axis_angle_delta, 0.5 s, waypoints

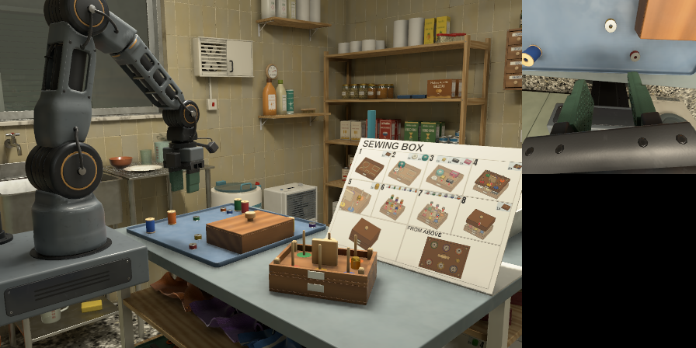R 374 60 153, 0 -1 -100, 29 -96 1, 42. Base. Camera -229 -947 381, 64 75 -17, 76 -65 -2

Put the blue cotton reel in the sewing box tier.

position: -2.7 11.6 -2.9; rotation: 0.33 0.10 -0.94 1.0
base: 0.0 0.0 0.0
